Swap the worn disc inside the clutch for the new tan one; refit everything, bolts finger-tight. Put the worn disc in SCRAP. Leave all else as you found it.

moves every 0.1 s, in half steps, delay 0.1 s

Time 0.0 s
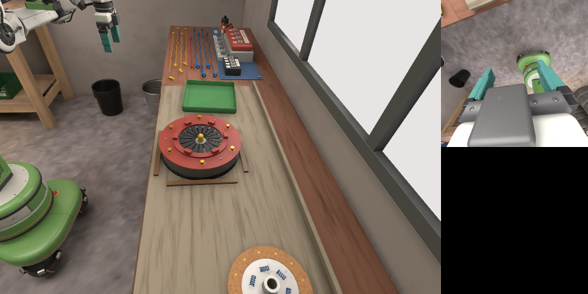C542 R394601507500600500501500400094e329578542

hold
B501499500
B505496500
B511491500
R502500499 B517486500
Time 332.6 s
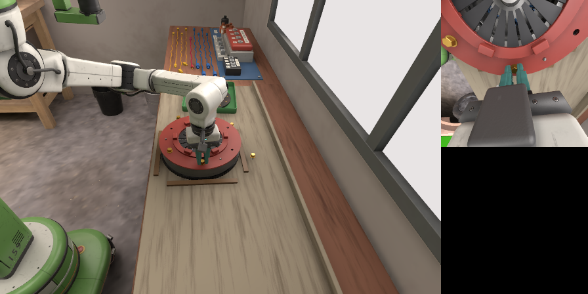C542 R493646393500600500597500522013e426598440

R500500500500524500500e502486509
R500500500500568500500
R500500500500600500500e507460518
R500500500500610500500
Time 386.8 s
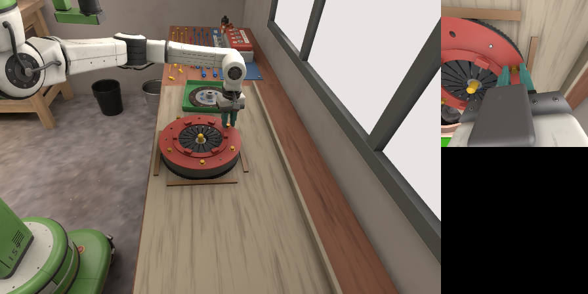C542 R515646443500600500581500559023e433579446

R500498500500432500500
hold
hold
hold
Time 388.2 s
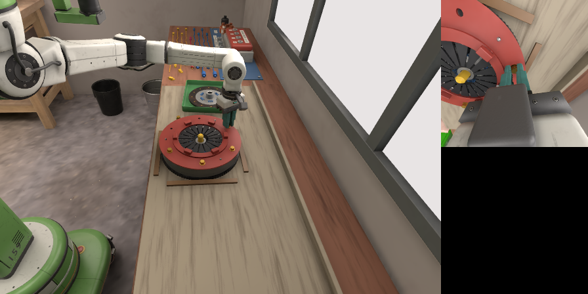C542 R515646443500600500595500532013e433578446

R500500500500612500500e500488503
R500500500500612500500
R500500500500612500500
R500500500500612500500e500488503
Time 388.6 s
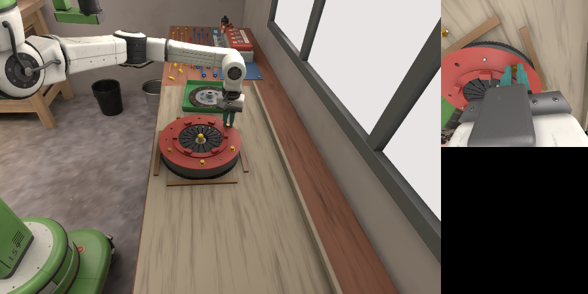C542 R515646443500600500589500454013e433576446

R500500500500612500500
R500500500500612500500
R500500500500612500500e501492502
R500500500500612500500
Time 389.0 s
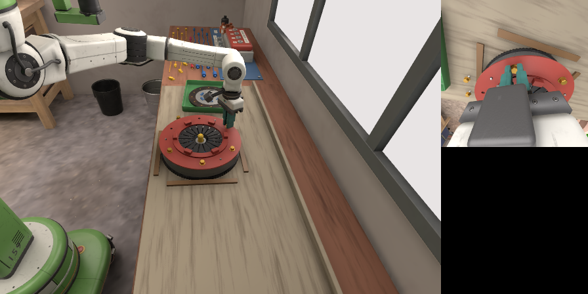C542 R515646443500600500528500404013e433574447

R500500500500612500500
R500500500500612500500e503492500
R500500500500612500500
R500500500500612500500
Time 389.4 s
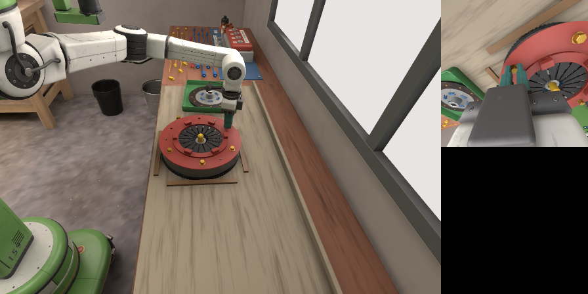C542 R515646443500600500459500409013e434573447

R500500500500612500500e501492502
R500500500500612500500
R501500502500612500500
R501500502500612500500e500494500
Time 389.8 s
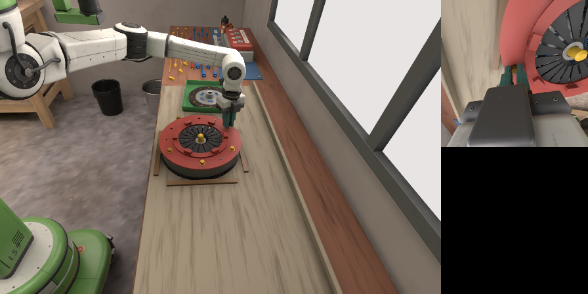C542 R515646443500600500406500466013e434572447

R501500502500612500500
R501500502502612499500
R501500502502612499500e498494501
R501500502500612500500
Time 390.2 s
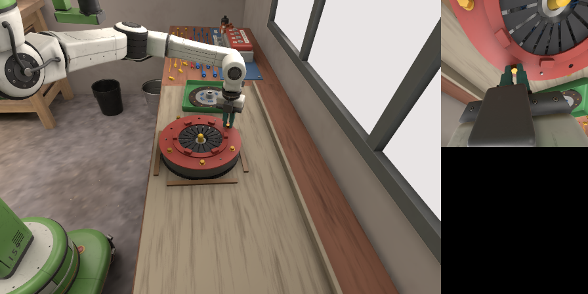C542 R515646443500600500411500545013e434571447

R501500502500612500500e503492500
R501500502500612500500
R501500502502588499510
R501500502502546499500
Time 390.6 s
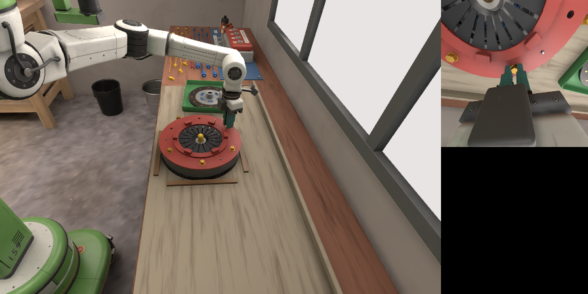C542 R515646443500600500465500594013e434570447

hold
hold
hold
hold
